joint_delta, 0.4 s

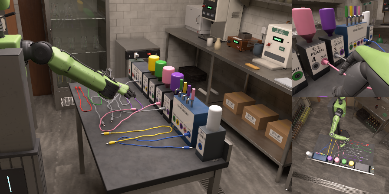R joints -13 57 101 -110 158, 314 -622 118, 27 -61 -74, -80 -57 18, 17, tips 15 24 124, 15 70 125, 6 43 74, -10 40 66. Torso joints 779. Base. Camera -1224 -327 845, 88 -22 -42, -23 -97 4

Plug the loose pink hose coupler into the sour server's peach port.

R532429467487549499t500500500i500500500m500500499r500500500 B500500500
